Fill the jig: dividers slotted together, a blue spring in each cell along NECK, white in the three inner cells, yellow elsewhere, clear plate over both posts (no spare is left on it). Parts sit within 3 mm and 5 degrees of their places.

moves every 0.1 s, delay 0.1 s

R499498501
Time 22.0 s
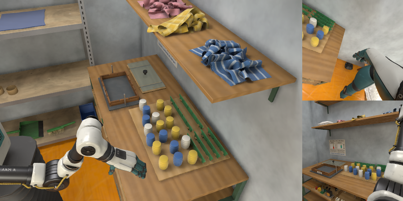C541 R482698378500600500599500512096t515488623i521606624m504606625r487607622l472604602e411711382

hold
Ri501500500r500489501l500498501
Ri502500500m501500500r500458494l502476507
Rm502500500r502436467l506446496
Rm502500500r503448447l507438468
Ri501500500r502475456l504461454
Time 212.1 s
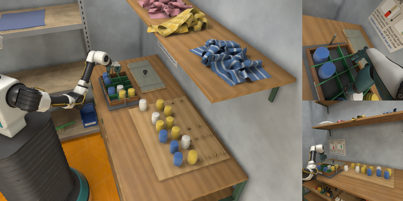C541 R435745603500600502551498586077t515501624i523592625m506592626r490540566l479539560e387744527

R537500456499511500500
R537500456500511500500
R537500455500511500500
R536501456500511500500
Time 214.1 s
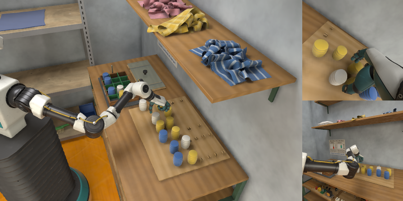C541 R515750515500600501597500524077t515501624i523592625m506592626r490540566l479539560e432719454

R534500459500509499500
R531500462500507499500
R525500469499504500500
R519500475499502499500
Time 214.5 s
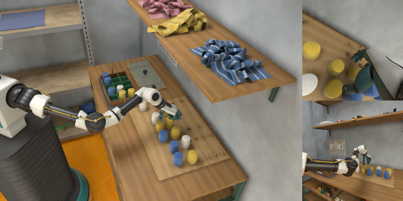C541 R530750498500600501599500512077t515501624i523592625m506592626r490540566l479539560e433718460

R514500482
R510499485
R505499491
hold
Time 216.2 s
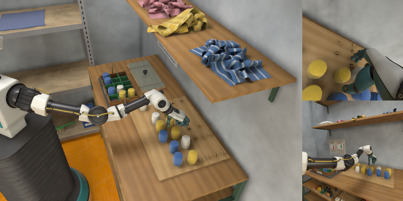C541 R538751489500600500600500510077t515501624i523592625m506592626r490540566l479539560e435715470

hold
R496499499t500503500i500498500m500498500
R496506499t500506500i500496500m500495500
R497516499i500496500
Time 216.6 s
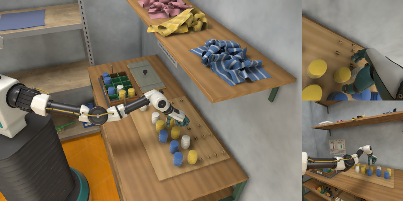C541 R538751489500600500600500510076t515501624i523592625m506592626r490540566l479539560e435715469

R497522499t500506500i500495500m500495500
R497523499t500505500i500495500m500495500
R497518499t500505500i500495500m500495500
R497512499t500505500i500495500m500495500
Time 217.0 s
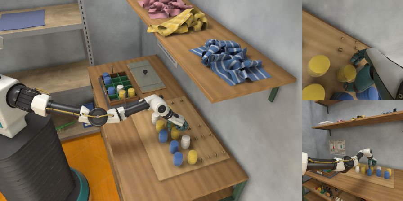C541 R538760489500600500599500510061t515509624i523585625m506585626r490540566l479539560e434717470

R496506500t500505500i500495500m500495500
Rt500504500i500495500m500495500
Rt500504500i500495500m500495500
Rt500504500i500495500m500494500
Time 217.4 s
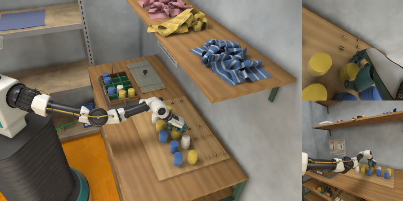C541 R538763489500600500599500510050t515514624i523579625m506579626r490540566l479539560e434719471

Rt500504500i500495500m500494500
Rt500499500i501500500m500494500
Rt500504500i500498500m500498499
R497498499t501511499i500496499m500497498r500500498l500501498
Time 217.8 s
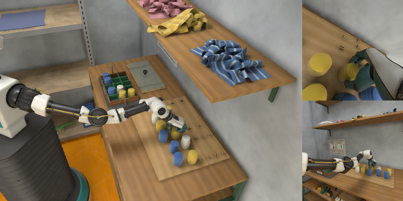C541 R538763489500600500599500510047t515514624i524577626m506574626r490540566l479539560e434719471

Rt501517498i499493499m500495498r500500497l501500497
hold
Rt501516498i499492499m500492499r500500497l501500497
Rm500492498r500500497
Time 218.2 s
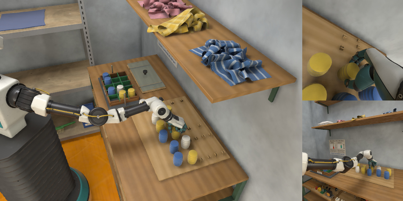C541 R538763489500600500600500510045t515516624i524576625m506575625r490540563l480539557e434718471

Rl500500497
R496495499r500500497l500500498
R496487499
R496477499r500501497l500501498
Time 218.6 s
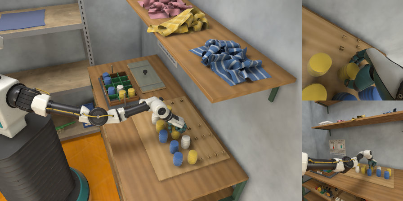C541 R538762489500600500599500510044t515516625i524576625m506574625r490540560l479539554e434718471

R496466500
R493460504
R486457515500498500500r499501498l500501499
R477462527500495500500
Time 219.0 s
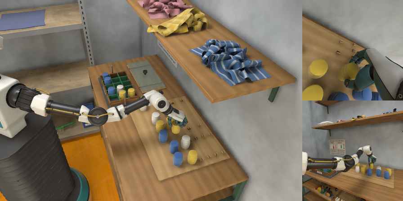C541 R538751489500600500600500510044t515516625i524576625m506574625r490541558l479540552e435716469

R469471537500491500500
R464483544500487500500
R463491547500485501500m500493498r500502499l500501499
R463495548501484501500
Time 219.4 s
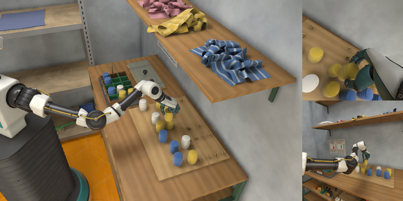C541 R526740505501600499597499524044t515516625i524576625m506574625r490542556l478541551e434716461

R463496548501484501500
R463497548500483500500
R463497549500483500500
R464496548501483501500
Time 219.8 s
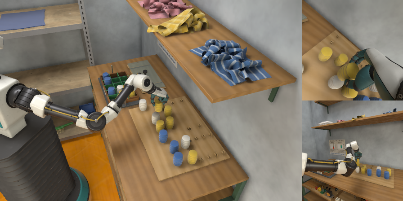C541 R511739524501600499590500545044t515516625i524576625m506574625r490543556l478542551e433720462

R465496548501484501500
R465496548500484500500
R464496548500483500500
R464495548500483500500
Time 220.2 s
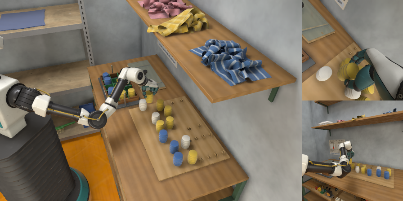C541 R497738543500600500577500563044t515516625i524576625m506574625r490543556l478542551e430727474

R464496548500484500500
R464496548500484500500
R464496547500484500500
R464496547501484500500
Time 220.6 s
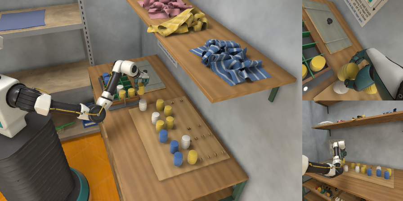C541 R483737562500600500561500579044t515516625i524576625m506574625r490543556l478542551e425733492

R465497547501485500500
R466499546500487500500
R468504541500491500500
R473510534500494500500
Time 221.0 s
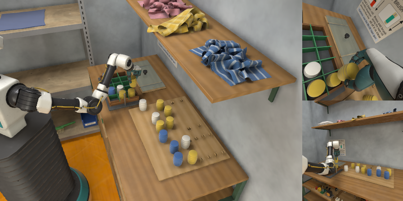C541 R471737578500600500546500589044t515516625i524576625m506574625r490543556l478542551e416734509

R481515524
R487517515
R493516507
R496513503
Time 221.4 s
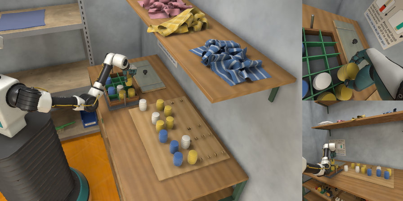C541 R462744590500600500541500591044t515516625i524576625m506574625r490543556l478542551e409736517

R498506501
R498501500
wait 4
R500498499
R501498500
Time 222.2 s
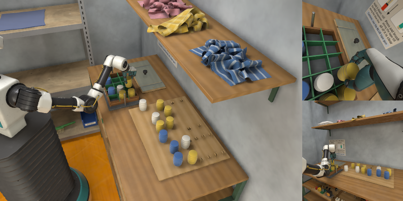C541 R462747590500600500541500591044t515516625i524576625m506574625r490543556l478542551e407738516

hold
hold
hold
R498502499
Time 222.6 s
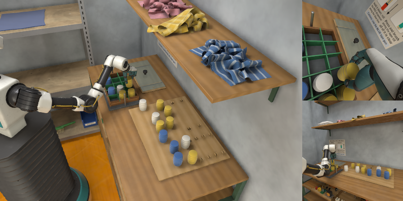C541 R463747590500600500541500591044t515516625i524576625m506574625r490543556l478542551e408737516

R498507499499500501500
R498514499
R498518499
R498520499
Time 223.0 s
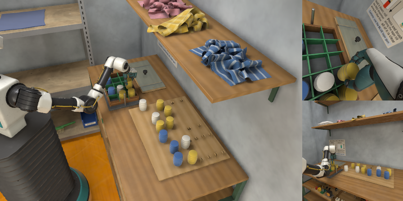C541 R462751590499600499541501591044t515516625i524576625m506574625r490543556l478542551e407738516

R498519499
R498516499
R499513499
R499508499
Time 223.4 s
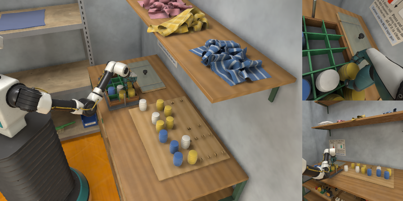C541 R462759590499600499541501591044t515516625i524576625m506574625r490543556l478542551e406742514

R499505500
R498502500
hold
hold
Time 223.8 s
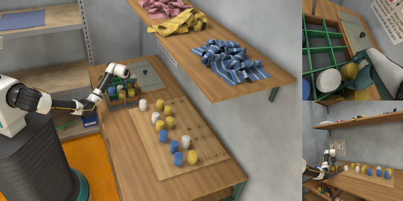C541 R462762590499600499541501591044t515516625i524576625m506574625r490543556l478542551e405743513

Rt500508499i500496500m500497500
Rt500499500i500499500m500499500
Rt500498500i500502500m500502500
R499499499t500496500i500504500m500504500
Rt500491500i500511500m500512500r500499502l500499501
Rt500485500i500515500m500517500r500496504l501498505
Rt500489500m500513500r500499505l500499504
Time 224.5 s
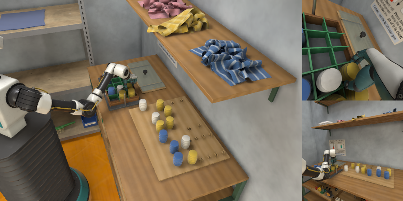C541 R462762590499600499541501591054t515511625i524581626m506580626r490543556l478542551e405743513

Rr500499503l501498504
Rt501500500i500501500r500501505l500499504
Rl501499504
R499493500l500501503
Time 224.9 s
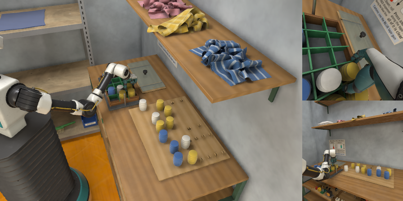C541 R462762590499600499541501591077t515501625i524592626m506592626r490541561l478539556e405743513

R499484499r500500502l501500502
R501475496
R506469489
R514469479500502500500r500499501
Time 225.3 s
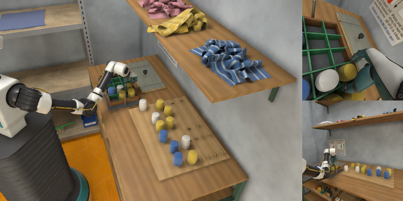C541 R462758590499600499541501591076t515501625i524592626m506592626r490541565l479539559e406741513

R524475467500506500500
R529484459500511500500
R529492459500516500500
R526496462500518500500
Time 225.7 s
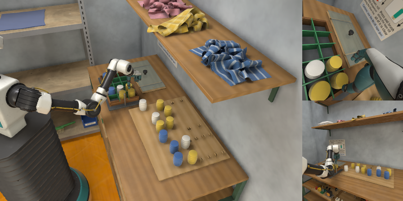C541 R470748581499600499546501589076t515501625i524592626m506592626r490540566l479539560e415738506

R524499465500520500500
R523499465500520500500
R523499465500520499500
R523499464500520499500
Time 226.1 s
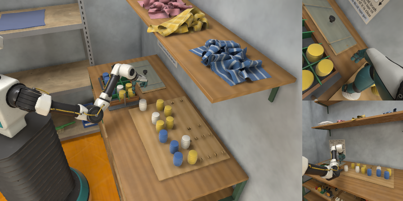C541 R483748564499600500570501572076t515501625i524592626m506592626r490540566l479539560e420738495

R522500463500520500500
R521499462500520500500
R521499461499520500500
R521499460499520500500
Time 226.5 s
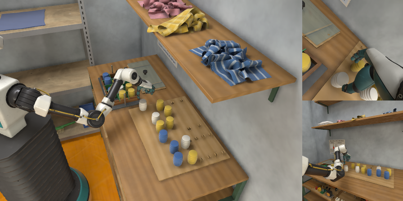C541 R492748550499600500587501550076t515501625i524592626m506592626r490540566l479539560e424737484

R521500460499520500500
R521499459500520499500
R520499458500520499500
R520499457500520499500
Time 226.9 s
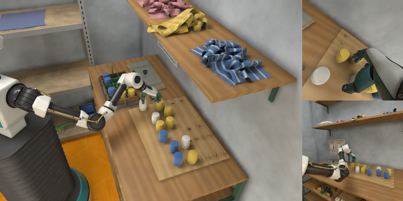C541 R502749534499600500597501524076t515501625i524592626m506592626r490540566l479539560e427733474

R520500456499520500500
R520499456499520500500
R519499456500520500500
R519499454500520499500
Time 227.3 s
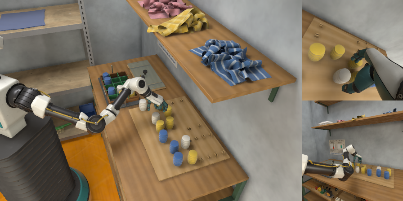C541 R511749517499600500600501496076t515501625i524592626m506592626r490540566l479539560e430728465

R519499453500520499500
R519499452500520500500
R518499452500520500500
R518499450499520500500
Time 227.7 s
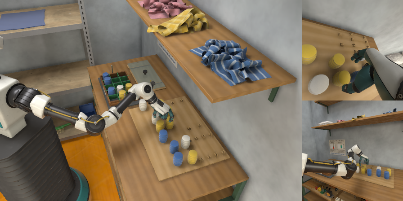C541 R520750499500600501595501469076t515501625i524592626m506592626r490540566l479539560e432722459

R518499449499520499500
R517500451499518499500
R515500454499514499500
R511500460499510500500
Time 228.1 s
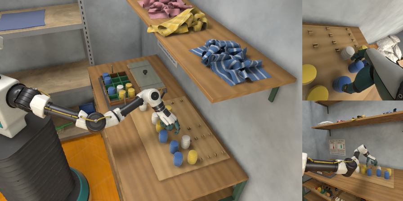C541 R528750479500600500583500444076t515501625i524592626m506592626r490540566l479539560e433719461

R508499468
R506499476500502500500
R504498481
R501498487
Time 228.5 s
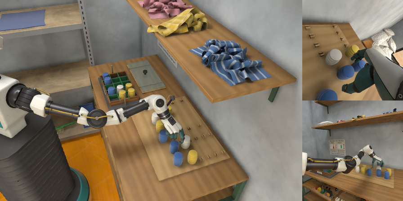C541 R534751465499600500578501437076t515501625i524592626m506592626r490540566l479539560e435716465

R498498494499500499500
R497498498
hold
hold
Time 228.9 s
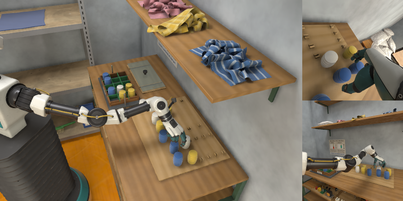C541 R535751462500600500577500437076t515501625i524592626m506592626r490540566l479539560e435715465

hold
hold
R496509499t500503500i500496500m500495500
R496520498
R496524498
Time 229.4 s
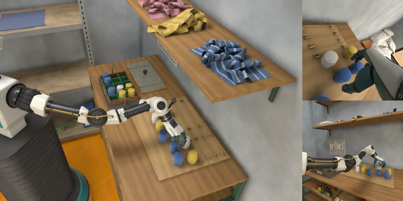C541 R535752462500600500577500437075t515502625i524591626m506592626r490540566l479539560e435715466

R496521499t499503500i500496500m500495500
R496516500t499503500i500496500m500495500
R496511500i500496500m500495500
Rt500503500i500496500m500495500
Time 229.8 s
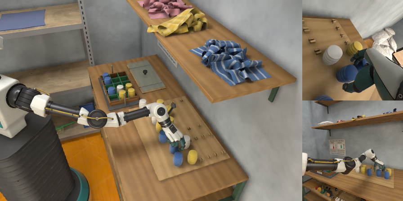C541 R535761462500600500577500437065t515506625i524586626m506585626r490540566l479539560e434718466

R496500499t500503500i500496500m500495500
Ri500496500m500494500
R496498500t500503500i500495500m500494500
R496498500t500503500i500495500m500494500
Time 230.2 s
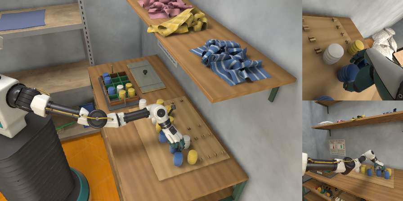C541 R535763462500600500577500437057t515509625i524581626m506579626r490540566l479539560e434719467

Rt500504500i500495500m500494500
Rt500504500i500494500m500494500
Rt500499500i500494500m500499500
Ri500494500m500500499
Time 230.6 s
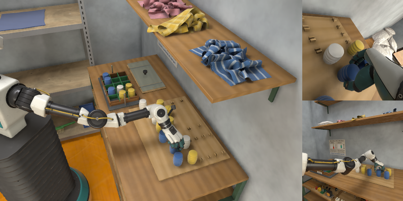C541 R535763462500600500577500437049t515511625i524576626m506573626r490540566l479539560e434719467

Ri500494500
Rt500507499i500498499m500495498
Rt501514499i499497499m500493499r500500497l500500498
Rt502519498i499495498m500491498
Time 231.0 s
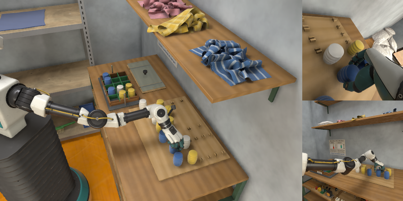C541 R535763462500600500577500437047t515509625i524570626m506572625r490540566l479539560e434719467

Rt501516498m500492498r500500497l501500497
R496496500t501517498i499492498m500490497r500500497l501501497
R496489500r500500497
R496479499r500500497l500500498
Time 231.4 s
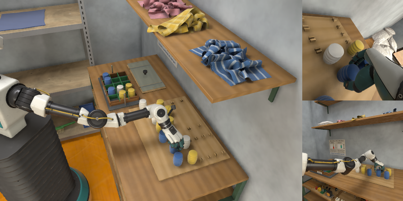C541 R535763462500600500577500437045t515512624i524571625m506571625r490540563l479539557e434719467

R496467500i499492499r500500497l500500498
R495460503
R492457516500498500500r500501497l500501498
R488460530500495500500
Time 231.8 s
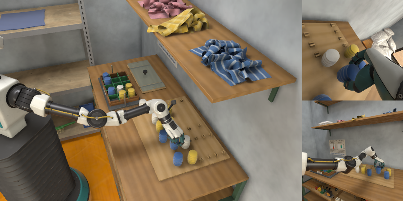C541 R535752463500600500577500437045t515512624i524571626m507571625r490540559l479540554e435715465

R485469544500489500500
R483481552500485500500r499501499l500501498
R482490555500482500500
R482494554501481501500
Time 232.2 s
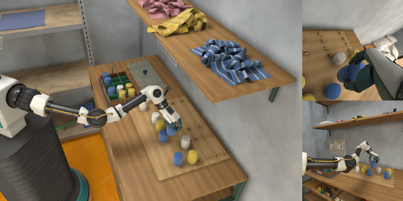C541 R530740478500600499585499447045t515512624i524571626m507571625r490541557l479541552e435716465

R481495553501480501500t500516498r500502499
R480495554501479500500
R478495552500479500500
R477495550500479500500
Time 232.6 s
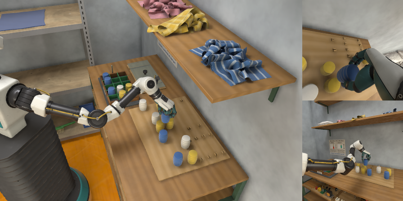C541 R523739500500600500596500472045t515511624i524571626m507571625r490543556l478541551e433720468

R476495548501480500500
R474495545501480500500
R473495542501480500500
R471495539500479500500
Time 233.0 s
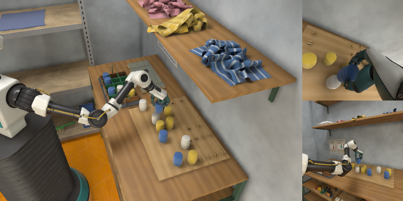C541 R513737519500600500600500500045t515511624i524570626m507571625r490543556l478541551e431725474

R470495537500479501500
R469495534500480501500
R468495533501480500500
R466495530501480500500
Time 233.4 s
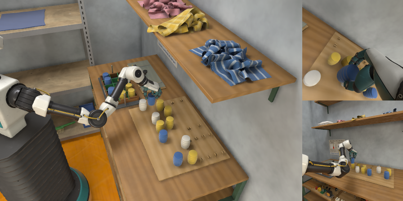C541 R503736533500600499597500525045t515511624i524570626m507571625r490543556l478541551e429729478

R465495527500480500500
R464495524500479500500
R463496522500479501500
R461495520500480501500
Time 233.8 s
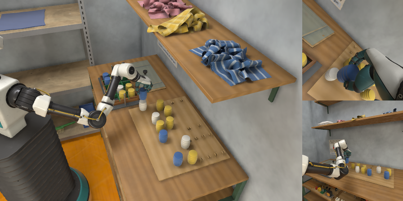C541 R488735546501600500584500554045t515511624i524570626m507571625r490543556l478541551e428732479

R457495519501480501500
R453495518501480500500
R451495518500479500500
R448495519500480501500
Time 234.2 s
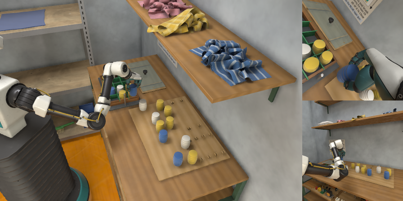C541 R472734553501600500566500575045t515511624i524570626m507571625r490543556l478541551e426734478

R446498520500482501500
R446501520500486500500t502517498l500501500
R450509519500490500500
R459516515
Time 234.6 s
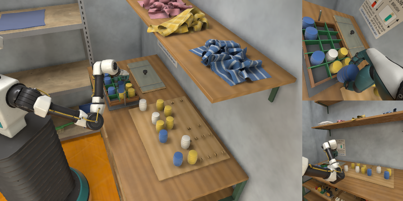C541 R451734560501600500546500589045t515511624i524570626m507571625r490543556l478541551e421741485

R474522509500498501500
R486523504
R494521501
R497516500
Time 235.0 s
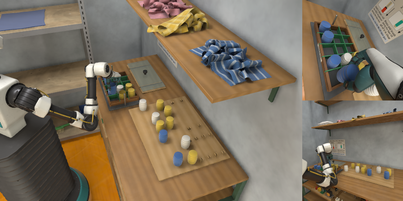C541 R439742565500600500541500591045t516511624i524570626m507570625r490543556l478542551e410751490

R498508500
hold
R499499500
hold
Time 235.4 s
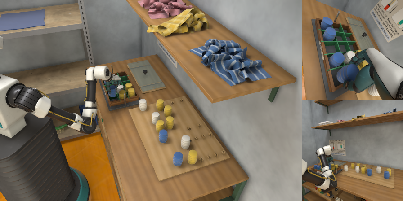C541 R439747565500600500541500591045t516511624i524570626m507570625r490543556l478542551e408753489

Rt500517498i499493498
R499500501500500499500
R498504503500500498500
R498510504500500497500
R498516502
